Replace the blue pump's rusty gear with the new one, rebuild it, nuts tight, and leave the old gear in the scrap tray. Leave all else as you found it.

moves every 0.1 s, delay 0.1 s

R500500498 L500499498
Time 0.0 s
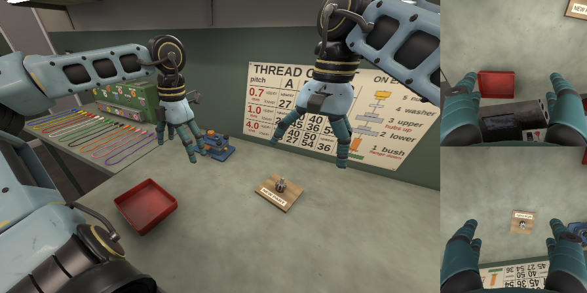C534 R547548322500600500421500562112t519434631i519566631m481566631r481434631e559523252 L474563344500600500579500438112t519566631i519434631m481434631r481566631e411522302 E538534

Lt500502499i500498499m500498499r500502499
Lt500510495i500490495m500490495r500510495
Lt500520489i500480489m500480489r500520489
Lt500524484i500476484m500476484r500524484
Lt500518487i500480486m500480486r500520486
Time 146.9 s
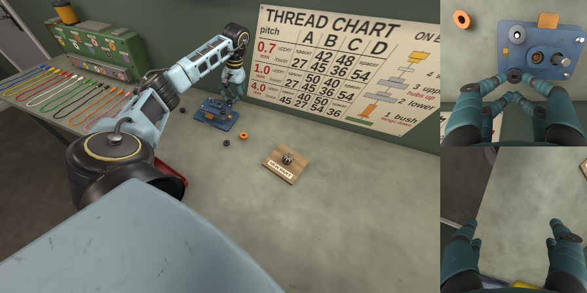C553 R602561239499600499497501600112t519434631i519566631m481566631r481434631e589506164 L514604394500600500411500545020t519519630i519483630m481494631r481504631e459566343 E547552

L492483485500542500500
L487485474500560500500
L482488465500570500500
L478493457500574500500
L475498451500575500500
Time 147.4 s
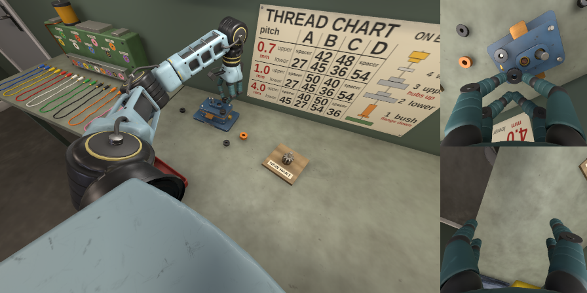C553 R602561239499600499497501600112t519434631i519566631m481566631r481434631e589506164 L509599385500600501464499593020t519519630i519483630m481494631r481504631e448564342 E547552

L473503447499575500500
L473508445499576500500
L473514445499576501500
L473520447499576501500
L475529450499576501500
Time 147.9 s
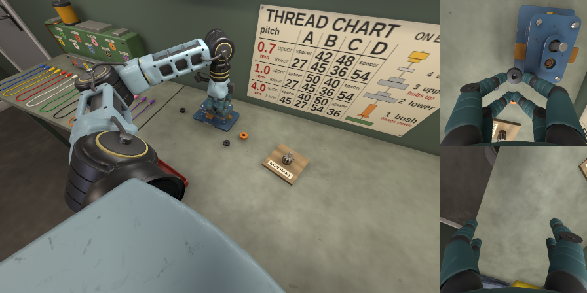C553 R602561239499600499497501600112t519434631i519566631m481566631r481434631e589506164 L500602367500600501553499585020t519519630i519483630m481494631r481504631e432559337 E547552

L477536455498574501500
L482543464498568500500
L487545474499558500500
L492539484499540500500
L496531492500524500500
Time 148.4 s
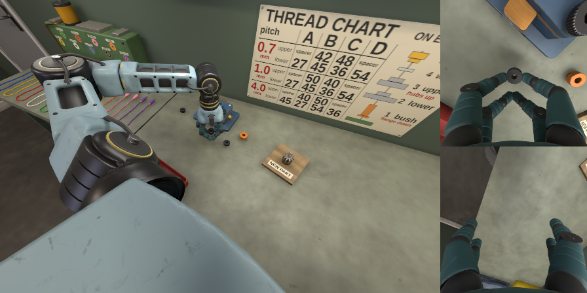C553 R602561239499600499497501600112t519434631i519566631m481566631r481434631e589506164 L492617352500600500600500509020t519519630i519483630m481494631r481504631e421549330 E547552

L498519496
Lt500492498i500514495m500515493r500485492
Lt500497500i500505499m500505498r500495498
Lt500501500i500499500m500499500r500501500
Lt500503500i500497500m500497500r500503500
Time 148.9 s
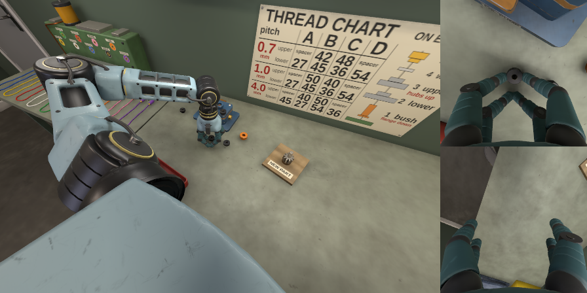C553 R602561239499600499497501600112t519434631i519566631m481566631r481434631e589506164 L492624351500600500600500494022t519520631i519482631m481492631r481505632e420550330 E547552

Lt500505500i500495500m500495500r500505500
Lt500507500i500493500m500486499r500517499
Lt500504500i500496500
Lt500499500i500499500
Lt500496500m500495500
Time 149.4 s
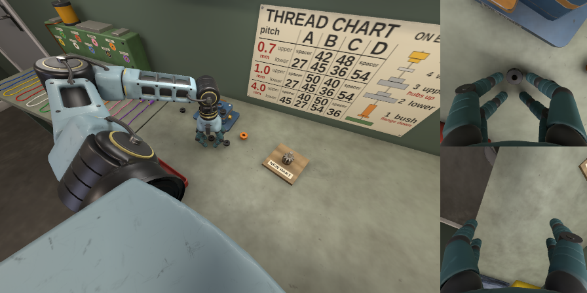C553 R602561239499600499497501600112t519434631i519566631m481566631r481434631e589506164 L492624351500600500600500494034t519526631i519476631m481479631r481521631e421550330 E547552

Lr500502500
hold
hold
L500489499
L500479500500504500500
L501470503500523500500
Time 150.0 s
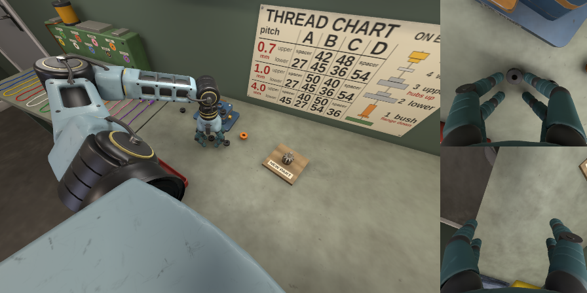C553 R602561239499600499497501600112t519434631i519566631m481566631r481434631e589506164 L492622351500600500600500494030t519523631i519477631m481477631r481523631e420549330 E547552

L503468506500546500500t500495500i500505500m500506500r500495500
L506468511500564500500t500499501i500501500m500502500r500499500
L508469516500573500500t500496499i500508498m500508498r500492498
L510471520500576500500t500496500i500504500m500505500r500496500
L511472524500577500500
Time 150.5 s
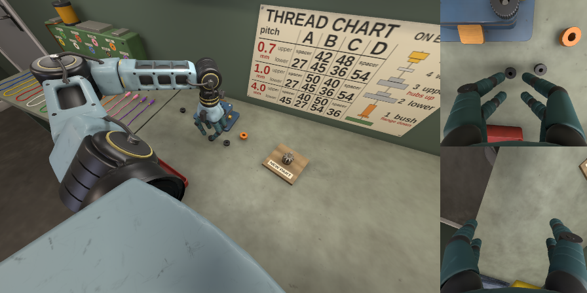C553 R602561239499600499497501600112t519434631i519566631m481566631r481434631e589506164 L493611354500600500581500441024t519520631i519480631m481481631r481520631e421549331 E547552

L513473528500577500500t500497501i500503501m500503501r500498501
L515474531500577500500t500496501i500503501m500503501r500497501
L517477535500577500500t500499500i500501500m500502500r500499500
L518480537500574500500t500494498i500509497m500510497r500490497e535520517
L517484534501564500500t500499500i500501500m500501500r500499500
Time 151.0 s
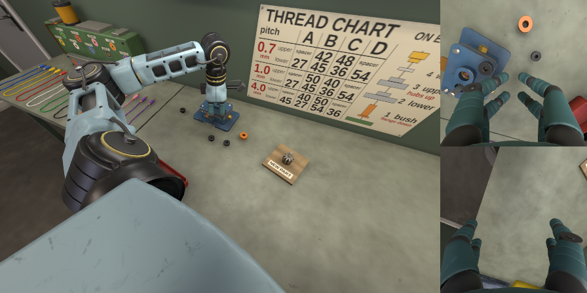C553 R602561239499600499497501600112t519434631i519566631m481566631r481434631e589506164 L500600367500600499479499402013t519515631i519485631m481487631r481515631e432559337 E547552

L515488529501550500500t500495499i500507498m500507498r500493498
L510493519501532500500t500501501i500498501m500496501r500502501
Lr500502501
L501498503
hold
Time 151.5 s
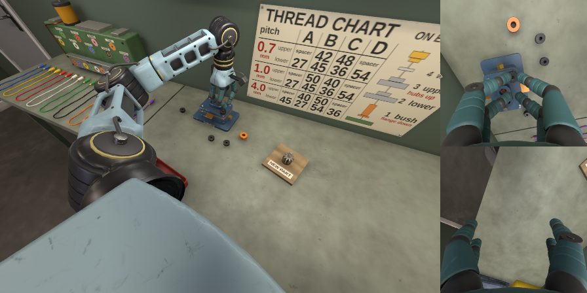C553 R602561239499600499497501600112t519434631i519566631m481566631r481434631e589506164 L504597376500600499431499427008t519512631i519488630m481488631r481512630e440561340 E547552

hold
hold
L500510499501504500500
L500520499501509500500
L499527499501512500500
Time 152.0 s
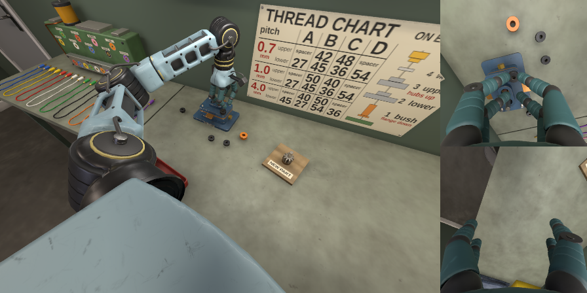C553 R602561239499600499497501600112t519434631i519566631m481566631r481434631e589506164 L504599377500600500428500430010t519513631i519487631m481487631r481513631e439562340 E547552

L499526499500512500500t500495500i500504500m500504500r500496500
L499520499
L500513499t500495500i500504500m500504500r500495500
Lt500495500i500504500m500504500r500495500
Lt500496500i500504500m500504500r500495500
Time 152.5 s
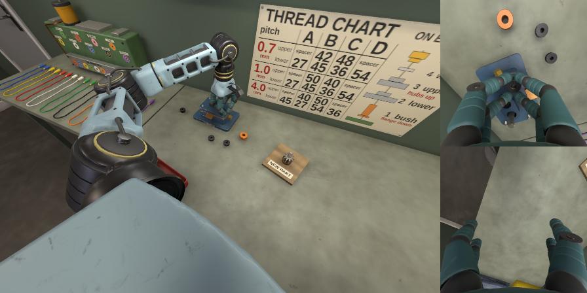C553 R602561239499600499497501600112t519434631i519566631m481566631r481434631e589506164 L504607377500600500421500438000t519507631i519491631m481491631r481508631e438563339 E547552

Li500504500m500499500r500501500
Lt500497499i500503499m500503499r500496499
Lt500493497i500509496m500510496r500490496
Lt500489494i500515492m500515493r500484492
L500500499500496500500t500488494i500516492m500516492r500483491
L500500498500476500500
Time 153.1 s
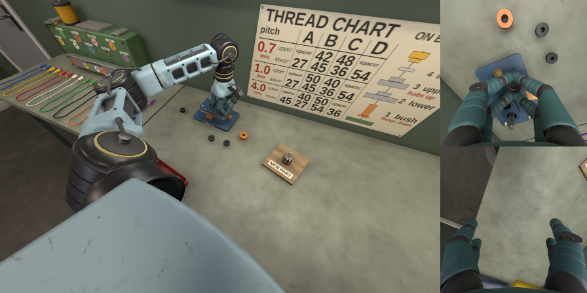C553 R602561239499600499497501600112t519434631i519566631m481566631r481434631e589506164 L504607377500600500421500438000t519504631i519493631m481494630r481505631e439563339 E547552

L500499498500452500500t500492497i500511495m500510496r500489495
L500499498500432500500
L500499498501423500500t500491496i500512494m500512494r500488494
L500500498501419500500t500490495i500514493m500514493r500486493
L500500499500418500500t500489494i500516492m500516492r500484492
